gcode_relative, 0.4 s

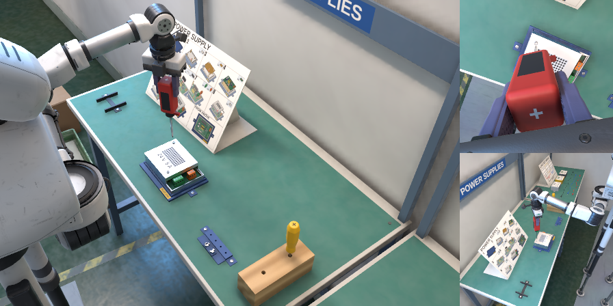R 598 372 266, 0 0 -100, 67 -74 1, 42. Base. Camera 211 -682 1094, 35 62 -70, 87 -49 0

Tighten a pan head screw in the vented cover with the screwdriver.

G91 G1 X0.1 Y1.0 Z-4.4 A0.0 B0.0 C0.0 S32.0
